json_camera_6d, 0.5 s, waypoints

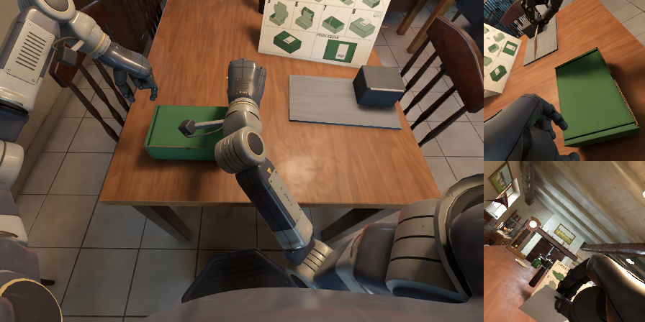R -4 -197 537, 5 -35 93, 4 -93 -36, 0, tips 15 43 124, 23 54 125, 7 53 124, -10 43 56, -22 42 51. L -266 -170 595, -12 56 82, -96 14 -23, 21, tips 15 -22 125, 15 -72 125, 6 -44 74, -10 -40 66, -21 -39 60. Base. Head -9 60. Camera 1338, 0 -49 -87
{"right": {"position": [-0.004, -0.197, 0.537], "rotation": [-0.998, -0.051, 0.034, 0.035, -0.934, -0.355], "gripper": 0.000, "thumb": [0.015, 0.043, 0.124], "index": [0.023, 0.054, 0.125], "middle": [0.007, 0.053, 0.124], "ring": [-0.010, 0.043, 0.056], "little": [-0.022, 0.042, 0.051]}, "left": {"position": [-0.266, -0.170, 0.595], "rotation": [0.242, 0.817, -0.523, -0.963, 0.136, -0.234], "gripper": 0.021, "thumb": [0.015, -0.022, 0.125], "index": [0.015, -0.072, 0.125], "middle": [0.006, -0.044, 0.074], "ring": [-0.010, -0.040, 0.066], "little": [-0.021, -0.039, 0.060]}, "base": [0.000, 0.000, 0.000], "head": [-0.160, 1.052]}

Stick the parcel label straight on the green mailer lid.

{"right": {"position": [-0.119, -0.163, 0.522], "rotation": [-0.999, -0.043, 0.023, 0.027, -0.880, -0.474], "gripper": 0.000, "thumb": [0.016, 0.053, 0.120], "index": [0.022, 0.049, 0.123], "middle": [0.006, 0.047, 0.121], "ring": [-0.010, 0.043, 0.055], "little": [-0.021, 0.042, 0.051]}, "left": {"position": [-0.266, -0.170, 0.594], "rotation": [0.242, 0.817, -0.523, -0.963, 0.135, -0.235], "gripper": 0.021, "thumb": [0.015, -0.022, 0.125], "index": [0.015, -0.072, 0.126], "middle": [0.006, -0.044, 0.075], "ring": [-0.010, -0.040, 0.066], "little": [-0.021, -0.039, 0.059]}, "base": [0.000, 0.000, 0.000], "head": [-0.160, 1.051]}
